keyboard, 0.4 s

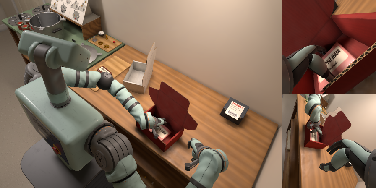R 246 813 396, 0 100 9, -5 -9 100, 43, tips 12 11 104, 18 67 106, 3 67 105. L 134 991 616, 1 100 1, -73 2 -68, 81, tips 13 18 99, 18 -98 99, 3 -96 102. Base. Camera 1005, 3 75 67, 100 -4 0

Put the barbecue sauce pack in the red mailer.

L> r1 w1 index 0 1 1
